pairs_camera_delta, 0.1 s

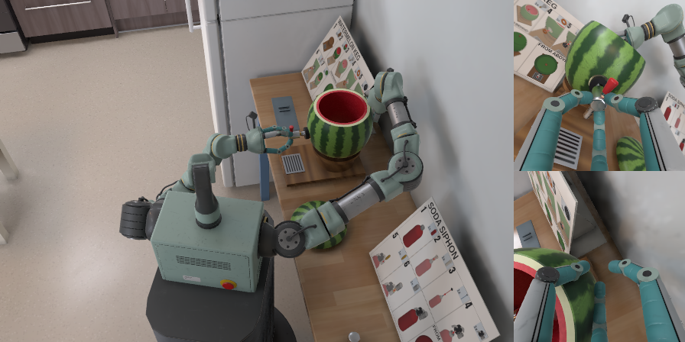R 411 -213 1805, 9 17 98, 68 71 -18, 33, tips 0 -25 146, 21 12 146, -21 13 147. L 110 -120 1826, 98 -15 9, 5 -26 -96, 19, tips 0 17 144, 17 -10 145, -14 -8 145. Base. Camera 2286, -3 -65 -76

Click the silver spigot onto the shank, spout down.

R: position x=-2 y=+0 z=+0 rotation rx=+0.1 ry=+0.1 rz=+0.1 grip=+1 thumb thumb_x=+0 thumb_y=+0 thumb_z=+0 index index_x=+0 index_y=+0 index_z=+0 middle middle_x=-2 middle_y=-1 middle_z=+0 | L: position x=+7 y=+0 z=+1 grip=-15 thumb thumb_x=+1 thumb_y=-21 thumb_z=-12 index index_x=-31 index_y=+19 index_z=-25 middle middle_x=+24 middle_y=+12 middle_z=-15 | base forward=+0 left=+0 turn_left=+0.0
